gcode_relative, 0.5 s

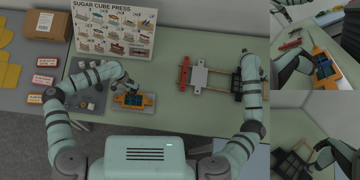R 514 -538 119, 0 0 -100, -15 -99 0, 54, tips 13 6 105, 18 72 106, 4 73 105. L 414 55 61, -40 10 -91, -8 99 14, 0, tips 14 -32 104, 15 -43 105, 6 -38 52. Base. Camera 83 21 1234, 29 1 -96, 4 -100 0

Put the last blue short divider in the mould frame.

T1 G91 G1 X0.0 Y0.0 Z0.0 A0.0 B0.0 C0.0 S53.6
T2 G91 G1 X0.6 Y-0.4 Z-2.8 A0.9 B-0.3 C0.0 S0.5
